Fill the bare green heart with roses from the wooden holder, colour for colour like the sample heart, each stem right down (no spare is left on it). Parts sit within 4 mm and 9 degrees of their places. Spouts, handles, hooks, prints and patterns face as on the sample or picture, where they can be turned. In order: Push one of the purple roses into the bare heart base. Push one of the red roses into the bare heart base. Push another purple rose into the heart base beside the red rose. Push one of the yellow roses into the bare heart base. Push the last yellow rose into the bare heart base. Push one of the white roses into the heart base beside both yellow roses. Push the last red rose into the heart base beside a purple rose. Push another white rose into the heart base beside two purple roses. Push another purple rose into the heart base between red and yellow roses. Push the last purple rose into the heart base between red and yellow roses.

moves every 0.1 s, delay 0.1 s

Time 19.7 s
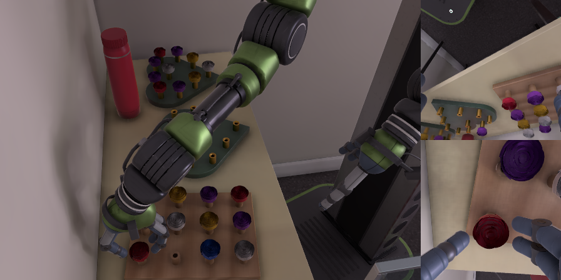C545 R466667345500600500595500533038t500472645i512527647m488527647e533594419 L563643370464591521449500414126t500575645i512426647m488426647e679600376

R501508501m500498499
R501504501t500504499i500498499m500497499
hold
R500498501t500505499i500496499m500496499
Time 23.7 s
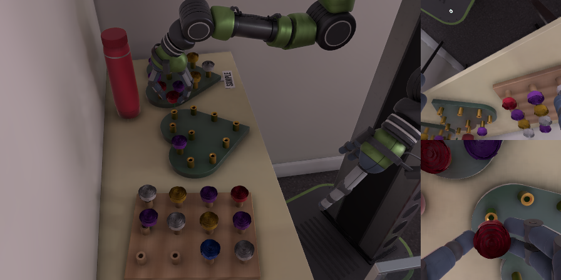C545 R475660453500600500599500490027t500477645i512522646m488522646e576618472 L563643370464591521449500414126t500575645i512426647m488426647e679600376

R500503501
R500508501
R501514501
R501519501t500504499m500497500
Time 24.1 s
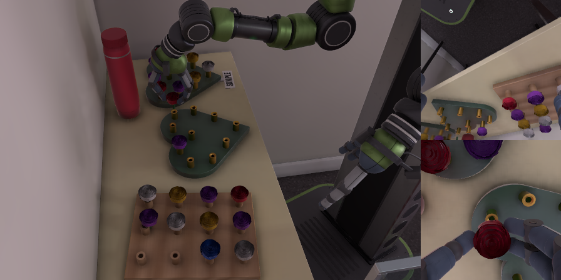C545 R475662454500600500599500490027t500477645i512522646m488522646e576618472 L563643370464591521449500414126t500575645i512426647m488426647e679600376

R501520501
R501520500
R501513500
hold
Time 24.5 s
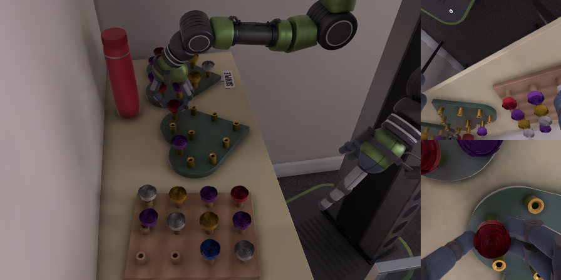C545 R475669454500600500599500490027t500477645i512522646m488522646e576618472 L563643370464591521449500414126t500575645i512426647m488426647e679600376

hold
hold
hold
R500501500
Rt500501500i500499500m500499500
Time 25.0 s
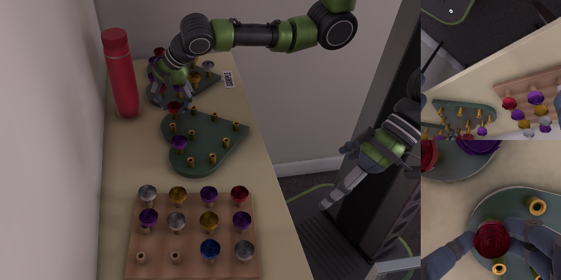C545 R476669454500600500599500490027t500478645i512521646m488521646e577618472 L563643370464591521449500414126t500575645i512426647m488426647e679600376

Rt500499500i500501500m500501500
Rt500497500i500503500m500503500
Rt500496500i500504500m500504500
Rt500495500i500505500m500505500
Rt500491500i500509500m500509500
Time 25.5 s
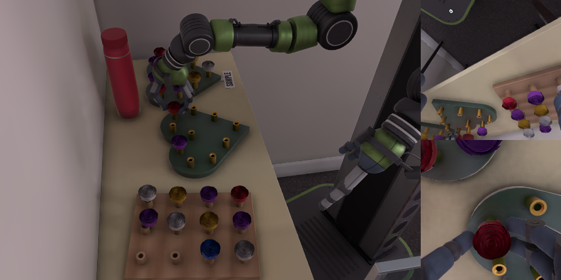C545 R475670454500600500599500490033t500474645i512524646m488524646e577618472 L563643370464591521449500414126t500575645i512426647m488426647e679600376

Rm500508500
hold
hold
R501498500
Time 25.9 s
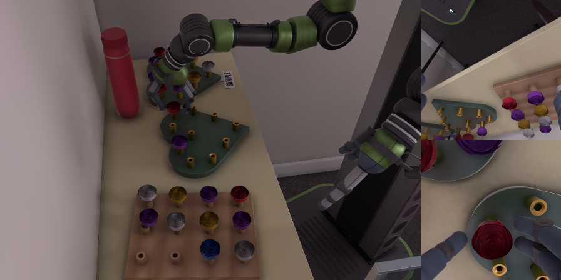C545 R475670454500600500599500490048t500467645i512532646m488532647e577618472 L563643370464591521449500414126t500575645i512426647m488426647e679600376

R501489500
R501479499
R505469489500501500500
R511465477500502500500
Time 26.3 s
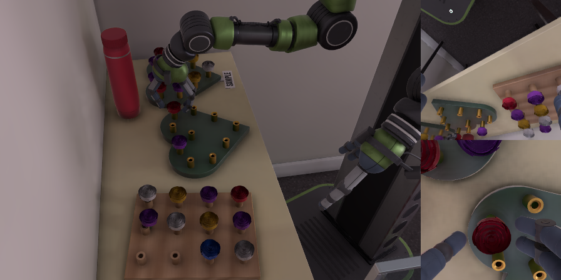C545 R476667453500600500599500490050t500466645i512533646m488533646e577618472 L563643370464591521449500414126t500575645i512426647m488426647e679600376

R518472461500503500500
R523482450500504500500
R527492443499505500500
R528496440499506500500
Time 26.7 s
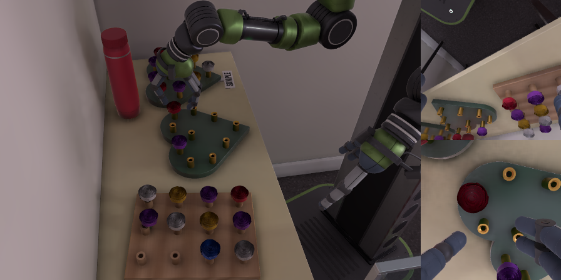C545 R481657442500600501599500487050t500466645i512533646m488533646e576618473 L563643370464591521449500414126t500575645i512426647m488426647e679600376

R528499440499507499500
R528500440500508499500
R528500440500508499500
R528500439500508500500
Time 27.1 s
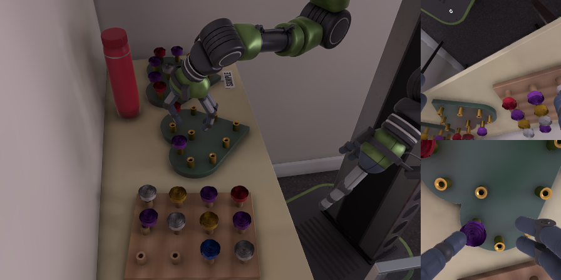C545 R491656421500600500598500479050t500466645i512533646m488533646e572618472 L563643370464591521449500414126t500575645i512426647m488426647e679600376

R528499439499508500500
R528499440499508500500
R528499440499508499500
R528500440500508499500
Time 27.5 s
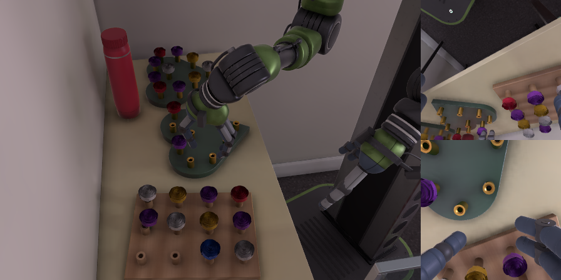C545 R500656399499600500595501469050t500466645i512533646m488533646e565618464 L563643370464591521449500414126t500575645i512426647m488426647e678600376

R528501440500507499500
R528502441500507500500
R527506443499506500500
R524511448
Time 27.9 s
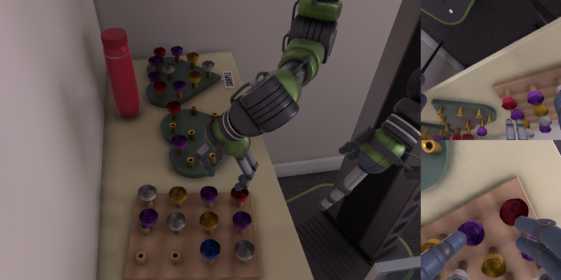C545 R510656378500600501592501460050t500466645i512533646m488533646e560615449 L563643370464591521449500414126t500575645i512426647m488426647e679600376

R518517463499503499500
R511519478
R505514491
hold
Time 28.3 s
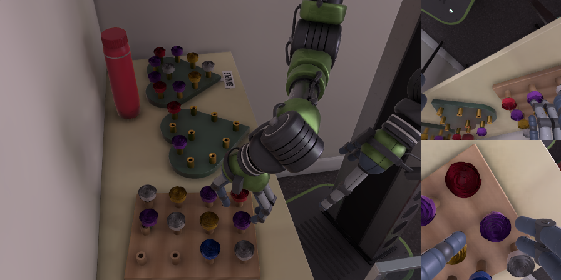C545 R517662363500600501590500456050t500466645i512533646m488533646e559612438 L563643370464591521449500414126t500575645i512426647m488426647e679600376

hold
hold
hold
hold
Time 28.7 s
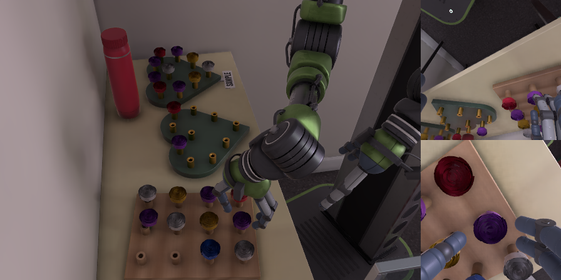C545 R518663362500600500590500456050t500466645i512533646m488533646e559611437 L563643370464591521449500414126t500575645i512426647m488426647e679600376

hold
R500500502
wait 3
R501506501t500503500i500497500m500496500
R501513501t500511500i500489500m500488500
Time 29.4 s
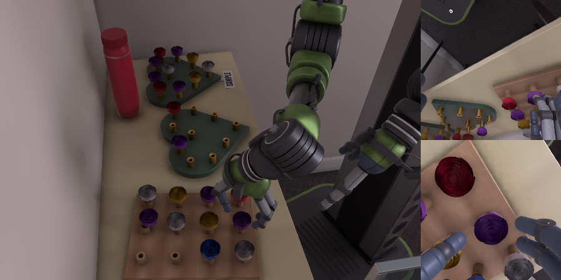C545 R517664363500600500590500456050t500466645i512533646m488533646e559611437 L563643370464591521449500414126t500575645i512426647m488426647e679600376

R501516501
R500514501i500493500m500493500
R500508501i500498500
Rt500504499i500498500m500497499
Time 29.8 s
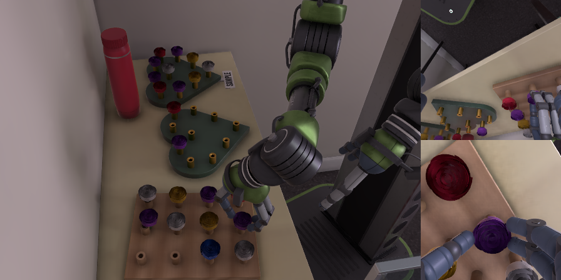C545 R518668362500600500590500456032t500475645i512524646m488523647e559611437 L563643370464591521449500414126t500575645i512426647m488426647e679600376

hold
R500499501t500505499i500496499m500495499
R500491501
R500480502
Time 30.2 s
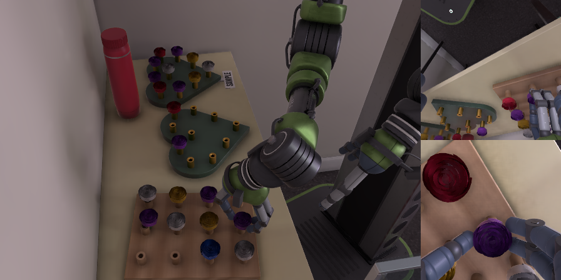C545 R518669363500600500590500456030t500476645i512523646m488523646e559611437 L563643370464591521449500414126t500575645i512426647m488426647e679600376

R497467507
R493461515
R485464531500501500500
R477472545500502500500
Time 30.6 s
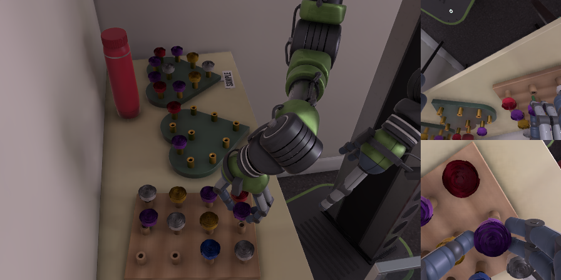C545 R516660364500600500590500456028t500477645i512523646m488522646e559612439 L563643370464591521449500414126t500575645i512426647m488426647e679600376

R471483556501503500500
R469490560501504500500
R469496562500505500500
R469498562500505501500
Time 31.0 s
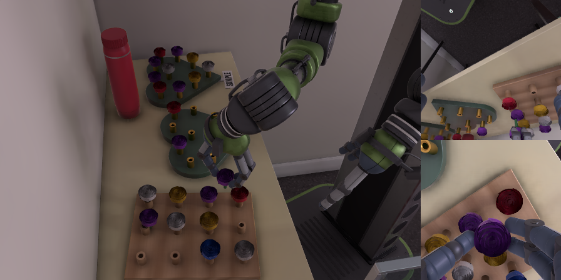C545 R507652381500600500589500454028t500477645i512522646m488522646e559615449 L563643370463591521449500414126t500575645i512426647m488426647e679600376

R468500562500505501500
R468500561501505501500
R468500561501505500500
R469499561501504500500
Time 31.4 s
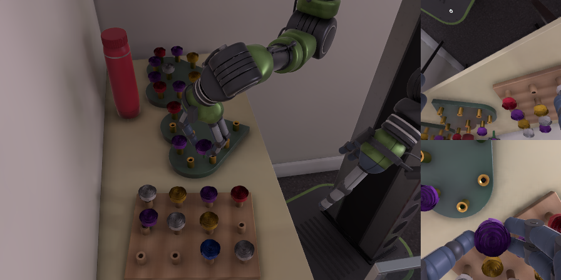C545 R496652403500600499586499448028t500477645i512522646m488522646e562617460 L563643370463591521449500414126t500575645i512426647m488426647e679600376

R469500561500504501500
R469502561500504501500
R470507558501504501500
R472512553
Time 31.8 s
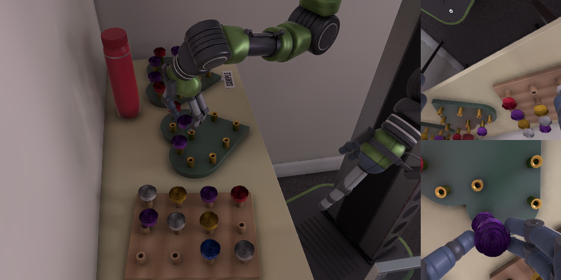C545 R484652424500600499583499444028t500477645i512522646m488522646e564618466 L563643370464591521449500414126t500575645i512426647m488426647e679600376

R480518540501502501500
R487519525
R495514512
R498507505
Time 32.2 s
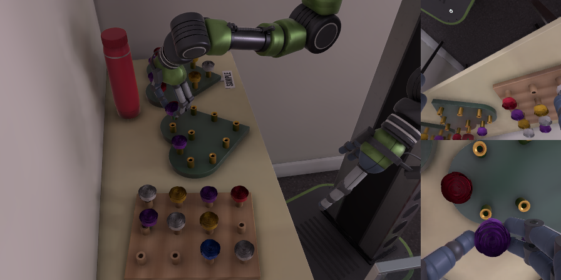C545 R476658440500600500581500441027t500477645i512522646m488522646e565618468 L563643370464591521449500414126t500575645i512426647m488426647e679600376

R500502501
R501500500500500500500
R501500500
hold
R500504500
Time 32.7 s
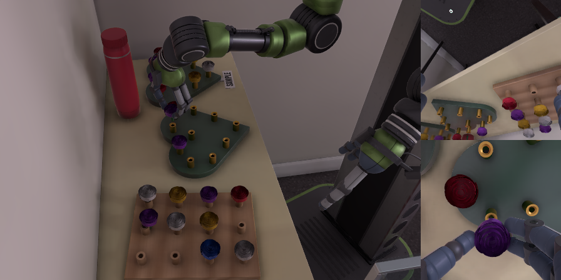C545 R476660440500600500581500441027t500477645i512522646m488522646e566618469 L563643370464591521449500414126t500575645i512426647m488426647e679600376

R500508500
R500514500
R500518500
R500520500
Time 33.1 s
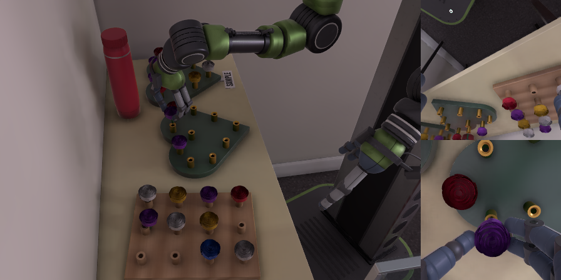C545 R475662440500600500581500441027t500477645i512522646m488522646e566618469 L563643370464591521449500414126t500575645i512426647m488426647e679600376

R501519499
R501513500
R501507500t500504499i500497500m500496499
hold
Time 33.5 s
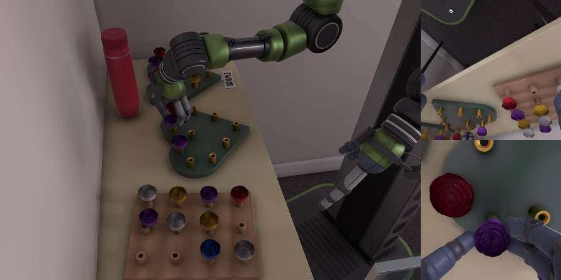C545 R475669440500600500581500441027t500477645i512522646m488521646e566618469 L563643370464591521449500414126t500575645i512426647m488426647e679600376

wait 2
Rt500503499m500498499
Rt500501500i500499500m500499500
Rt500499500i500501500m500501500
Rt500498500i500503500m500503500
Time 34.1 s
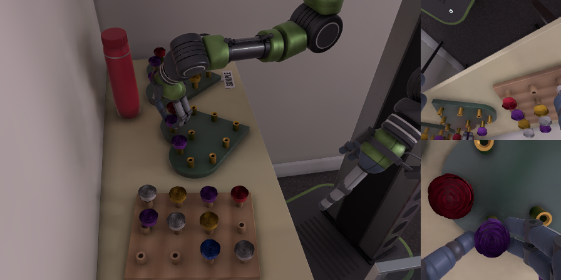C545 R475669440500600500581500441027t500478645i512522646m488521646e566618469 L563643370464591521449500414126t500575645i512426647m488426647e679600376

Rt500496500i500504500m500504500
Rt500495500i500505500m500505500
Rt500491500i500509500m500510500
hold
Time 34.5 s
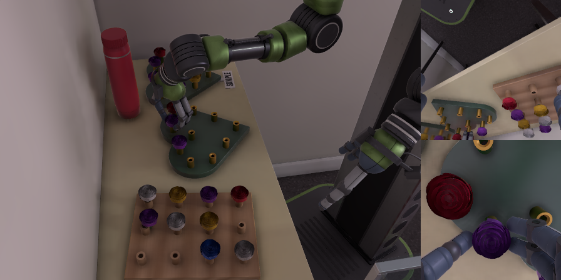C545 R475669440500600500581500441034t500474645i512525646m488524646e566618469 L563643370464591521449500414126t500575645i512426647m488426647e679600376

Ri500506500
Rt500497500
R500498500
R500490500
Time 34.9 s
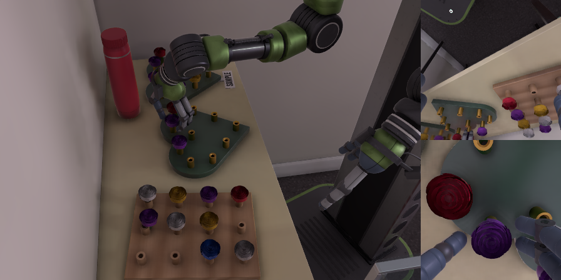C545 R475669440500600500581500441049t500466645i512533646m488533646e566618469 L563643370464591521449500414126t500575645i512426647m488426647e679600376

R501480499
R502470490
R503466478500501500500
R505471462
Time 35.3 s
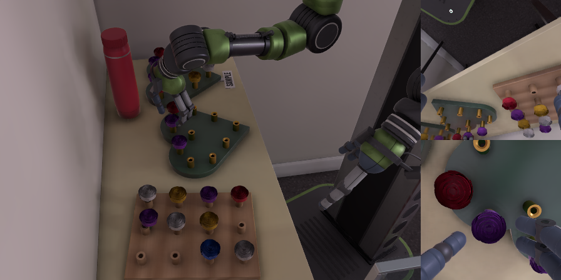C545 R476662438500600500581500441050t500466645i512533646m488533646e566618469 L563643370464591521449500414126t500575645i512426647m488426647e679600376

R506481448500502500500
R508491440500502500500
R508496437500503500500
R508498437500503499500
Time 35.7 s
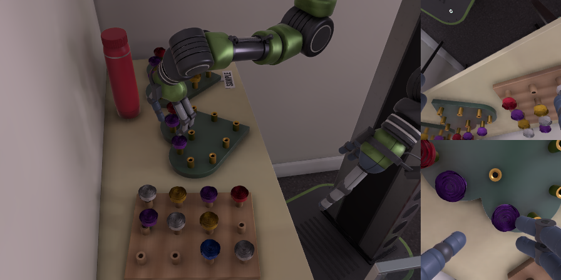C545 R478656420499600500580501440050t500466645i512533646m488533646e559617463 L563643370464591521449500414126t500575645i512426647m488426647e679600376

R508499437499503499500
R508500437499503500500
R508502438499503500500
R508507441500503500500
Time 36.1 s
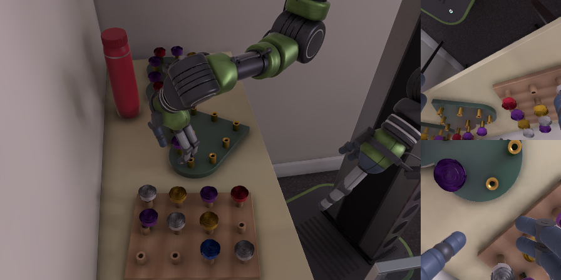C545 R480656398500600500577501437050t500466645i512533646m488533646e552614452 L563643370464591521449500414126t500575645i512426647m488426647e679600376

R508513447
R506517462
R504518478499501500500
R502513491
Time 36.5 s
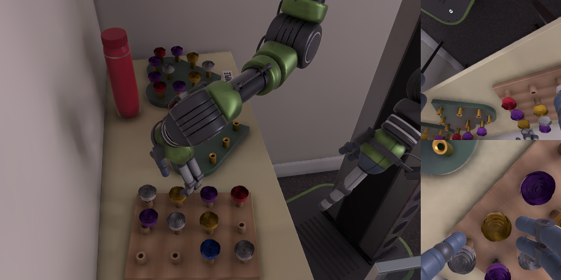C545 R483662380500600501576501435050t500466645i512533646m488533646e546609438 L563643370464591521449500414126t500575645i512426647m488426647e679600376

hold
hold
hold
hold
R500507502t500508500i500492500m500492500
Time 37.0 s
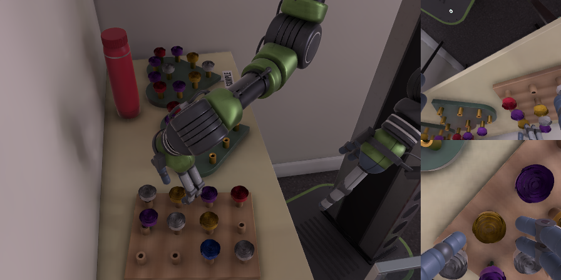C545 R483663379500600500575500434050t500466645i512533646m488533646e546609438 L563643370464591521449500414126t500575645i512426647m488426647e679600376

R499514503t500511500i500488500m500489500
R499517503t500511500i500488500m500489500
R500515502t500501500i500499500m500499500
Rt500503499i500498499m500498499
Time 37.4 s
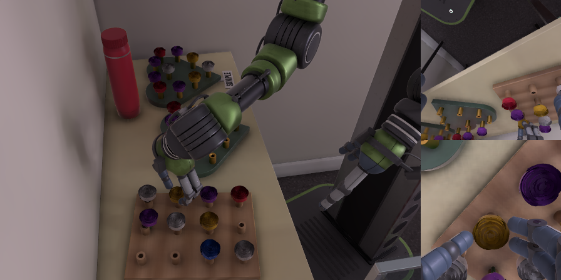C545 R483667379500600500575500434032t500475645i512524646m488524646e546609438 L563643370464591521449500414126t500575645i512426647m488426647e679600376

Rt500504499i500497499m500497499
Rt500505499
R501498501
R501490501m500497500
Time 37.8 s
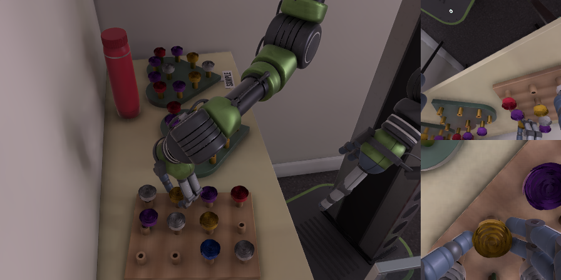C545 R483669379500600500575500434030t500476645i512523646m488523646e546609438 L563643370464591521449500414126t500575645i512426647m488426647e679600376

R501480502i500497500
R502468507500499500500
R504461515i500496499m500496499
R509463532500498500500t500504499
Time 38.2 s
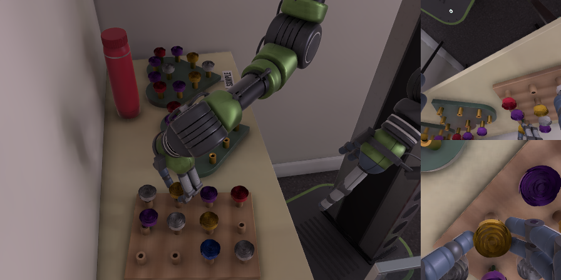C545 R483664380500600500576500435029t500477644i512523646m488523646e547610439 L563643370464591521449500414126t500575645i512426647m488426647e679600376

R515471548500496500500
R518482560500494500500
R520490565500493500500
R520496566500493500500
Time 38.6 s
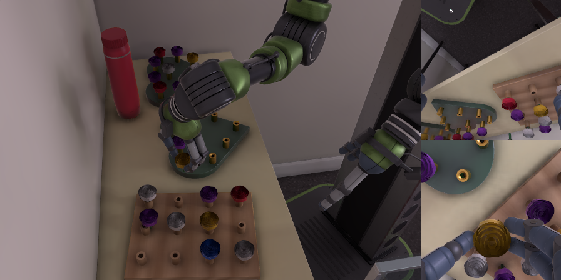C545 R487653394499600500578500438028t500477644i512522646m488522646e553614450 L563643370464591522449500414126t500575645i512426647m488426647e679600376

R520499566501492500500
R520500566501492500500
R520500566501492500500
R520500566500492500500
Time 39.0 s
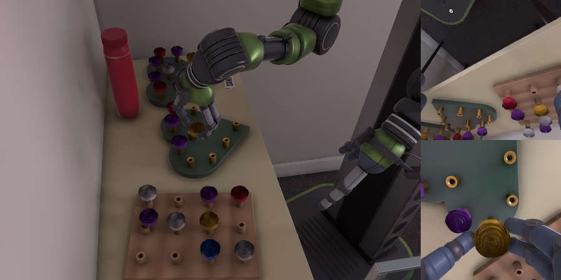C545 R493652417500600500584500446028t500477644i512522646m488522646e566618467 L563643370464591521449500414126t500575645i512426647m488426647e679600376

R520502565500492500500
R519507562500493500500
R518513557501495500500
R513518542501497500500
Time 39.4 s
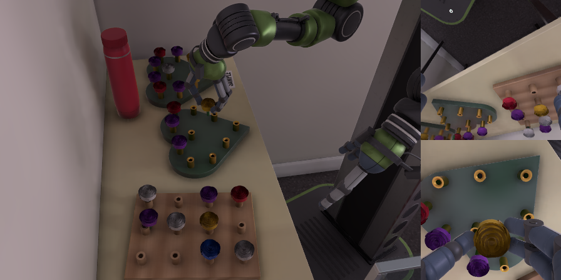C545 R500653440500600499589500454028t500477644i512522646m488522646e584616481 L563643370464591521449500414126t500575645i512426647m488426647e679600376

R509520526t500503500
R504515512
hold
Rt500504499
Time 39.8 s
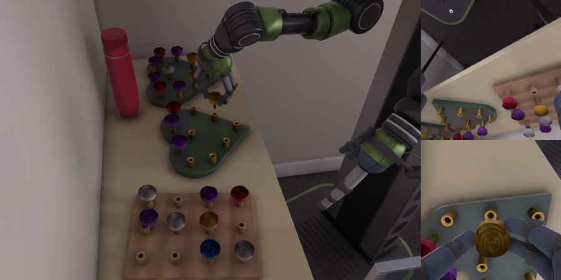C545 R504659451500600500590500456027t500477645i512522646m488522646e595614484 L564643370463591521449500414126t500575645i512426647m488426647e679600376

hold
hold
hold
hold
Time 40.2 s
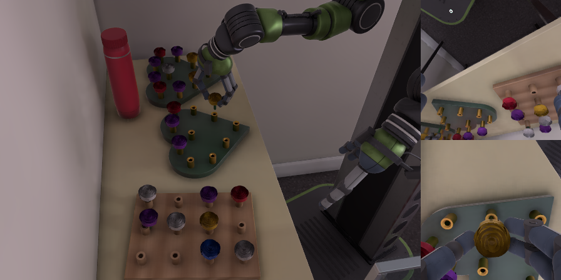C545 R504660451500600500590500456027t500478645i512522646m488522646e595613484 L563643370463591521449500414126t500575645i512426647m488426647e679600376

R500500499
hold
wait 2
R499504500
R499509500
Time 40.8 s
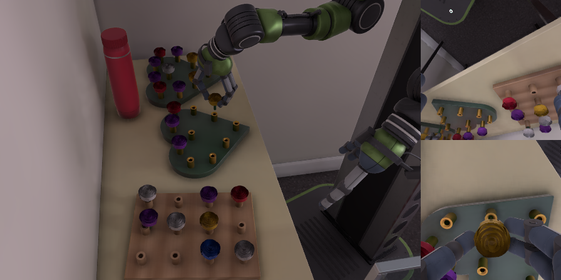C545 R504660451500600500590500456027t500478645i512522646m488522646e595613484 L563643370463591521449500414126t500575645i512426647m488426647e679600376

R499514500
R500518500
R500520500
R501520500
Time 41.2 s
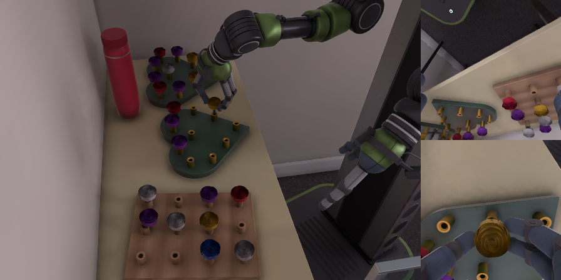C545 R503664451500600500590500456027t500478645i512522646m488522646e595613484 L563643370463591521449500414126t500575645i512426647m488426647e679600376

R500514500
hold
Rm500496499
Ri500497500
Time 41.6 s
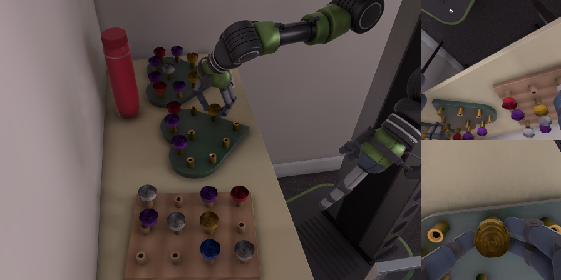C545 R503669451500600500590500456027t500478645i512522646m488522646e595613484 L564643370463591521449500414126t500575645i512426647m488426647e679600376

hold
Rt500502500i500498500m500498500
Rt500501500i500499500m500499500
Rt500499500i500501500m500501500
Rt500498500i500503500m500502500
Rt500497500i500504500m500504500
Rt500496500i500505500m500505500
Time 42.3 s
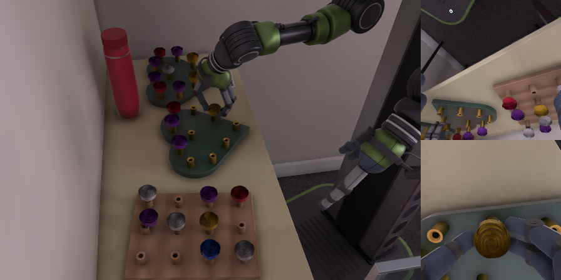C545 R503669451500600500590500456030t500476645i512523646m488523646e595613484 L563643370463591521449500414126t500575645i512426647m488426647e679600376

Rt500491500i500509500m500509500
Rt500491500
Ri500506500
Rm500503500
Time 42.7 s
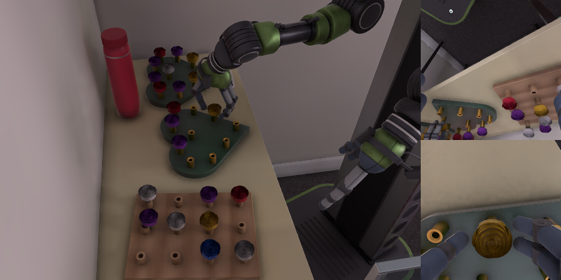C545 R503669451500600500590500456046t500468645i512531646m488531646e595613484 L563643370463591521449500414126t500575645i512426647m488426647e679600376

R500498501
R500490501t500499501m500501501
R501480498
R500469488
